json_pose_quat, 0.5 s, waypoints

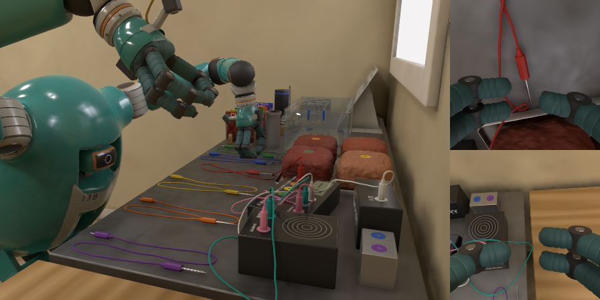R 611 -339 276, 76 1 -65, 1 -100 -1, 22, tips 0 -20 130, 12 19 131, -12 19 131. L 523 200 54, 17 3 -99, 24 97 7, 22, tips 0 20 129, 12 -19 130, -12 -19 131. Base. Camera 803 -780 346, -34 90 -26, 94 35 -1
{"right": {"position": [0.611, -0.339, 0.276], "rotation": [0.005, -0.909, -0.001, -0.416], "gripper": 0.022, "thumb": [0.000, -0.020, 0.130], "index": [0.012, 0.019, 0.131], "middle": [-0.012, 0.019, 0.131]}, "left": {"position": [0.523, 0.200, 0.054], "rotation": [0.083, 0.125, 0.988, 0.024], "gripper": 0.022, "thumb": [0.000, 0.020, 0.129], "index": [0.012, -0.019, 0.130], "middle": [-0.012, -0.019, 0.131]}, "base": [0.000, 0.000, 0.000]}

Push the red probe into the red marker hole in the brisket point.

{"right": {"position": [0.611, -0.340, 0.276]}, "left": {"position": [0.518, 0.209, 0.031], "rotation": [0.063, 0.030, 0.997, -0.027], "gripper": 0.023}}
